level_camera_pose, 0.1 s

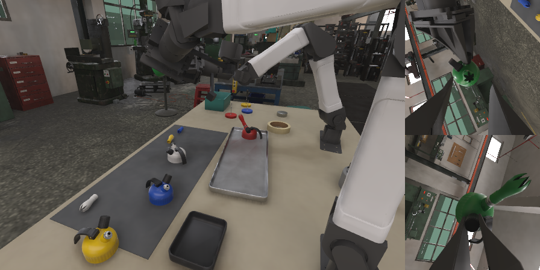R -89 95 664, -96 -20 -21, 28 -75 -60, 18. L -59 71 565, -35 30 89, -38 82 -43, 50. Camera 363, 0 43 90, 100 -1 0
R478524416404480479528425440018 L485518391465530589462582457050

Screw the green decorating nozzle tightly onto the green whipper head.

R476529417403480488523415453008 L482522392466532588489592462050
